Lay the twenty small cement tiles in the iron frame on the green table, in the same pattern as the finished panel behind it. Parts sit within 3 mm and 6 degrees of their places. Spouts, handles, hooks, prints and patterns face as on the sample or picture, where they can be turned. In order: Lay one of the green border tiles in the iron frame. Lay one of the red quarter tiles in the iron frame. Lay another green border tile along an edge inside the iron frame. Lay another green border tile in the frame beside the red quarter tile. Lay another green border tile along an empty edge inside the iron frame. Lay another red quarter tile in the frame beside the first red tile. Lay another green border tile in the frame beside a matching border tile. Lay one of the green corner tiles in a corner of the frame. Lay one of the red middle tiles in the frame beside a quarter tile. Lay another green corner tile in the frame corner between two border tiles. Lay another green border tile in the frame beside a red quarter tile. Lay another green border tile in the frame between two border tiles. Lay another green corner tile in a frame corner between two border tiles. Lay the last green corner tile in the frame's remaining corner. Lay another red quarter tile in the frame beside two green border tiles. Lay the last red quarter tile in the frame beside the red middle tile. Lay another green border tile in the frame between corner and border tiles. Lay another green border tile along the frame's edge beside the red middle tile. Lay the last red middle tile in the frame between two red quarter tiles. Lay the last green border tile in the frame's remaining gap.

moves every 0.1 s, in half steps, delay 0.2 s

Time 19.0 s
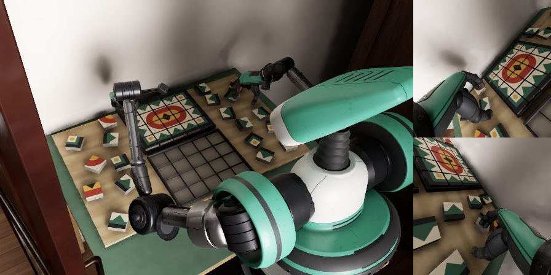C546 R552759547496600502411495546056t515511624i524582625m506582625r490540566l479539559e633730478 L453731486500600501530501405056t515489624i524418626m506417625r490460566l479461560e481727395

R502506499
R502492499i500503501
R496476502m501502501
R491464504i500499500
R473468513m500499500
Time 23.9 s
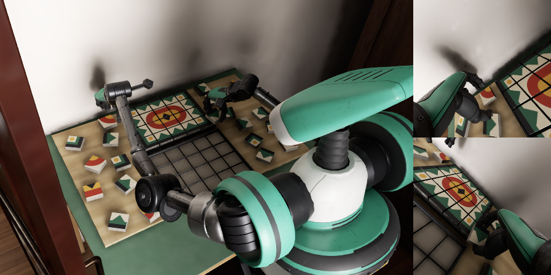C546 R522751512499600502434498575045t515516624i524576625m506576625r490541557l478541551e615737472 L435745504498600505552505414057t515489624i524418626m506417625r490460566l479461560e484720406

R467504425498518501500e476480514 L480522524503492503500
R477504451500512500500e483478516 L485516515502494504500
R490504476e492484512 L494510507
R497502493497500499500e499490509 L499502503
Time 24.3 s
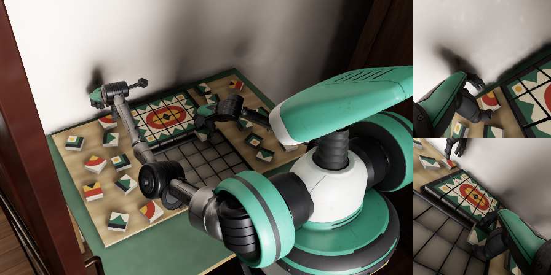C546 R513752493499600502446497584045t515516624i524576625m506576625r490543556l478542551e608736470 L430751510496600506558507419057t515489624i524418626m506417625r490460566l479461560e485714413

hold
hold
hold
hold
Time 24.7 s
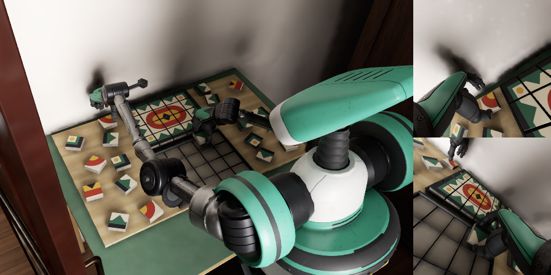C546 R513753491499600502447498585045t515516624i524576625m506576625r490543556l478542551e607734472 L429752510495600506558508419057t515489624i524418626m506417625r490460566l479461560e486712414

hold
R501508497 L496508495
R503518497 L492518492500498500500
R501522497 L492524492
R500520500 L495526493500498500500
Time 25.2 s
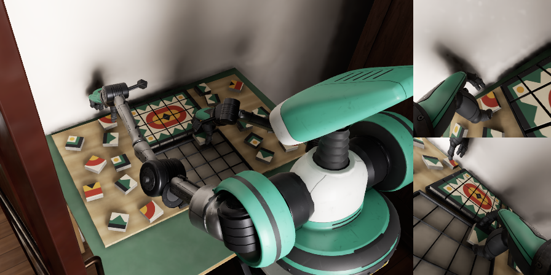C546 R513754491499600501447498585045t515516624i524576625m506576625r490543556l478542551e607734472 L428753510495600506559508419057t515489624i524418626m506417625r490460566l479461560e486713414

R502516499 L497528497
R502510499 L499526498
L502518499
R500500500 L502514499
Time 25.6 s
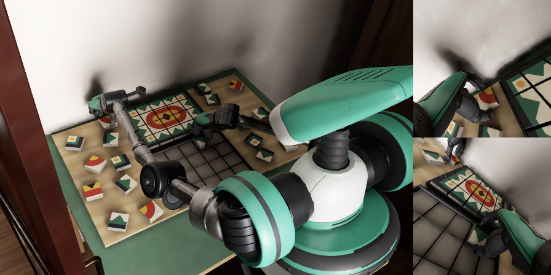C546 R513758490499600501447498585045t515516624i524576625m506576625r490543556l478542551e609736471 L427759509495600506560508420057t515489624i524418626m506417625r490460566l479461560e486714413

L500508500
hold
hold
hold
